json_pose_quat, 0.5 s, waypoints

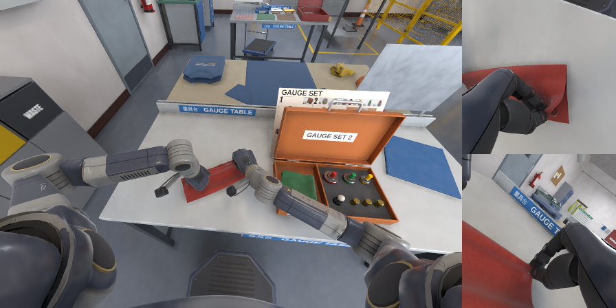R 503 23 41, 45 24 -86, 76 40 51, 0, tips 12 39 125, 19 51 125, 8 48 124, -10 43 56, -22 42 51. L 401 193 44, 45 52 -73, 25 71 66, 0, tips 13 -41 124, 19 -53 126, 6 -46 124, -10 -43 56, -22 -42 51. Base. Head 5 52. Camera 108 7 606, 61 5 -79, 9 -100 0
{"right": {"position": [0.503, 0.023, 0.041], "rotation": [0.136, 0.500, 0.824, 0.229], "gripper": 0.000, "thumb": [0.012, 0.039, 0.125], "index": [0.019, 0.051, 0.125], "middle": [0.008, 0.048, 0.124], "ring": [-0.010, 0.043, 0.056], "little": [-0.022, 0.042, 0.051]}, "left": {"position": [0.401, 0.193, 0.044], "rotation": [0.175, 0.198, 0.908, 0.325], "gripper": 0.000, "thumb": [0.013, -0.041, 0.124], "index": [0.019, -0.053, 0.126], "middle": [0.006, -0.046, 0.124], "ring": [-0.010, -0.043, 0.056], "little": [-0.022, -0.042, 0.051]}, "base": [0.000, 0.000, 0.000], "head": [0.088, 0.908]}

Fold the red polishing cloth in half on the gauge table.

{"right": {"position": [0.503, 0.020, 0.032], "rotation": [0.136, 0.501, 0.824, 0.228], "thumb": [0.018, 0.067, 0.112], "index": [0.019, 0.036, 0.119], "middle": [0.005, 0.039, 0.119], "little": [-0.021, 0.041, 0.052]}, "left": {"position": [0.400, 0.193, 0.041], "rotation": [0.170, 0.204, 0.896, 0.357], "thumb": [0.018, -0.067, 0.112], "index": [0.020, -0.036, 0.119], "middle": [0.005, -0.037, 0.118], "ring": [-0.011, -0.043, 0.056], "little": [-0.021, -0.042, 0.050]}, "base": [0.000, 0.001, 0.000]}
